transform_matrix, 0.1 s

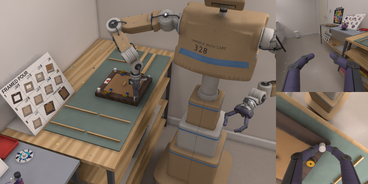R 200 -387 861, 0 0 -100, 82 57 0, 13, tips 0 -14 145, 0 15 146. L 331 180 969, 90 -33 -27, -35 -94 0, 42, tips 0 30 146, 0 -29 147. Base. Camera 1419 192 1937, -72 -33 -61, -42 91 1
right matrix: -0.566 0.825 0.000 0.200 0.825 0.566 -0.002 -0.387 -0.002 -0.001 -1.000 0.861; gripper: 0.013; thumb: 0.000 -0.014 0.145; index: 0.000 0.015 0.146
left matrix: 0.253 -0.347 0.903 0.331 -0.091 -0.938 -0.334 0.180 0.963 0.002 -0.269 0.969; gripper: 0.042; thumb: 0.000 0.030 0.146; index: 0.000 -0.029 0.147
base: 0.000 0.000 0.000

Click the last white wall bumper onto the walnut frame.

right matrix: -0.566 0.824 0.000 0.200 0.824 0.566 -0.002 -0.386 -0.002 -0.001 -1.000 0.856; gripper: 0.000; thumb: 0.000 0.007 0.134; index: 0.000 -0.017 0.128
left matrix: 0.254 -0.347 0.903 0.331 -0.092 -0.938 -0.334 0.181 0.963 0.002 -0.270 0.969; index: 0.000 -0.030 0.147
